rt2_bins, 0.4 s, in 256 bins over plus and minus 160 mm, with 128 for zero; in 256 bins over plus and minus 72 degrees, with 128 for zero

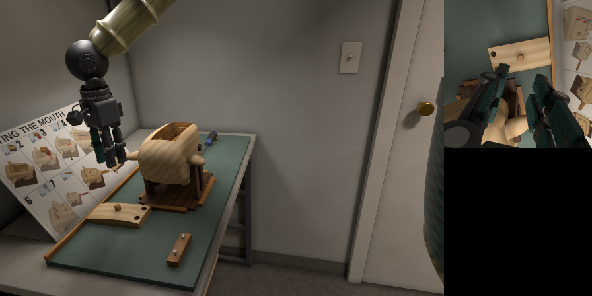R 818 -138 1021, -1 -1 -100, 96 -29 0, 34. Base. Camera 293 341 1329, 37 -83 -42, -92 -39 -4

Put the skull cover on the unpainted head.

0 131 135 84 128 128 192 177 128 128 128
